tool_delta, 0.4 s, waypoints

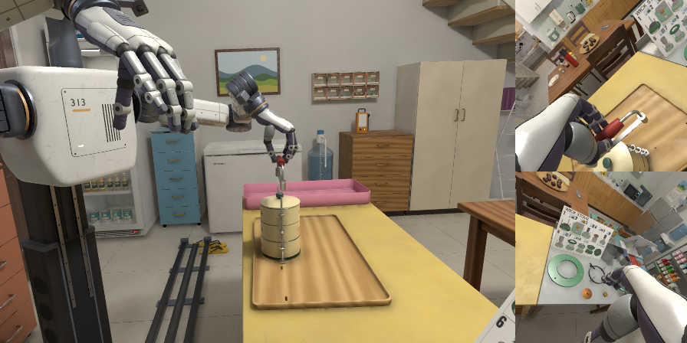R -136 26 419, 0 100 0, 90 0 -44, 96, tips 15 -12 123, 21 106 124, 4 106 125, -13 107 122, -28 104 102. L 58 171 889, 0 100 -1, -99 0 12, 15, tips 16 -30 124, 21 -62 126, 4 -60 125, -12 -56 122, -28 -56 109. Base. Camera 503, -1 23 97, 100 4 0

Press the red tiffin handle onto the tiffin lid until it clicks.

R500500500500500500500 L430507523500500500485t501473490i499517493m500506498r500504498 B500500500
